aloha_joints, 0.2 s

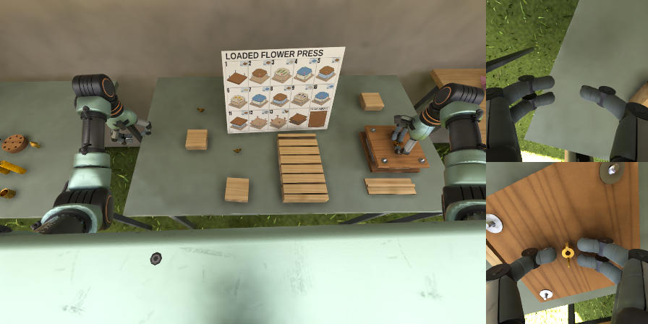R joints 23 45 64 41 -94 2, 482 -585 58, 0 0 -100, 94 -34 0, 24, tips 0 -21 129, 12 20 130, -12 20 131. L joints 25 21 83 20 -109 108, 534 376 73, 0 0 -100, 35 -94 0, 30, tips 0 24 130, 12 -23 131, -12 -23 131. Torso joints 742. Base. Camera 117 -3 682, 45 -1 -89, -3 -100 0
[0.439, 0.368, 1.452, 0.353, -1.897, 1.882, 0.24, 0.000, 0.024, 0.130, 0.012, -0.023, 0.131, -0.012, -0.023, 0.131, 0.401, 0.794, 1.113, 0.718, -1.635, 0.029, 0.19, 0.000, -0.021, 0.129, 0.012, 0.020, 0.130, -0.012, 0.020, 0.131, 0.742, 0.000, 0.000, 0.000]

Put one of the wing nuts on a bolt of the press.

[0.440, 0.367, 1.451, 0.351, -1.897, 1.882, 0.24, 0.000, 0.025, 0.130, 0.012, -0.023, 0.131, -0.012, -0.023, 0.131, 0.402, 0.788, 1.101, 0.711, -1.623, 0.024, 0.19, 0.000, -0.021, 0.129, 0.012, 0.020, 0.130, -0.012, 0.020, 0.131, 0.742, 0.000, 0.000, 0.000]
